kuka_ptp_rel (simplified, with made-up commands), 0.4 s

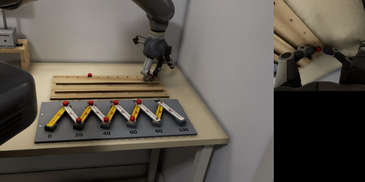R joints -5 78 -21 45 6 67 -26, 813 -47 5, 5 -1 -100, 99 -9 5, 24, tips 0 -25 158, 30 125 157, 0 22 160, -30 122 160. Torso joints 784. Camera -144 -406 520, 79 35 -50, 45 -89 10

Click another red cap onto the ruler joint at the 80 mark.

PTP_REL {A1 0.01, A2 0.04, A3 0.00, A4 -0.06, A5 -0.01, A6 0.01, A7 0.01}
GRIP(10.6)
SET_thumb({thumb_x 0.0, thumb_y 6.0, thumb_z -0.4})
SET_middle({middle_x 0.0, middle_y -8.7, middle_z -0.1})
SET_ring({ring_x 0.0, ring_y -1.3, ring_z 1.2})
